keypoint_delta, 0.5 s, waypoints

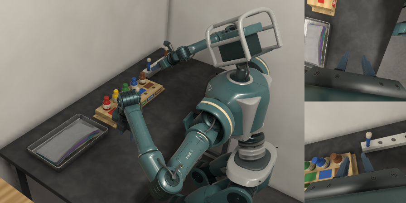R 52 920 1598, -62 65 44, 57 0 82, 36. L -63 860 975, -4 96 26, 82 18 -54, 38. Base. Camera 1031, 2 58 81, 100 -4 0

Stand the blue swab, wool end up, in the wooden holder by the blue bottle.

R489516573502500502502500502 L500501501 B500500500
